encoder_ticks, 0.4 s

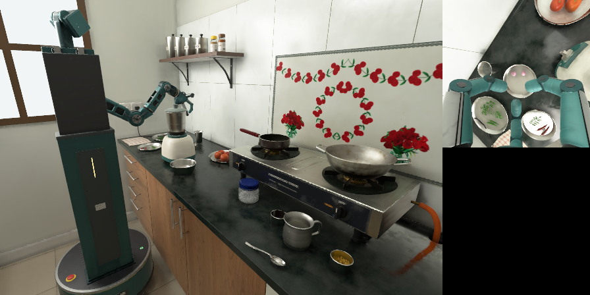R joints 95 51 89 9 -80 167, 38 -627 246, -4 -36 -93, -16 92 -35, 34, tips 0 -26 136, 22 13 137, -22 13 136. Torso joints 615. Base. Camera -1360 104 503, 77 -56 -30, -59 -81 0
3132,2624,3065,2148,1138,3952,34,0,-26,136,22,13,137,-22,13,136,615,0,0,2048

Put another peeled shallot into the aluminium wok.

3109,2574,2920,2175,1309,3923,34,0,-26,136,22,13,137,-22,12,136,615,0,0,2048
